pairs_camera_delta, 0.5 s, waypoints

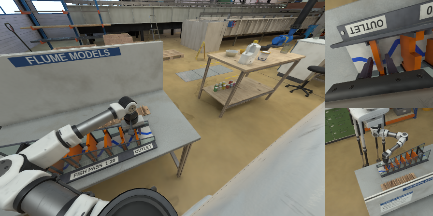R -154 154 636, 1 75 66, -92 27 -30, 34. Base. Camera 591, 0 -74 -67

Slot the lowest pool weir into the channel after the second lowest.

position x=+8 y=-56 z=-77 grip=+40
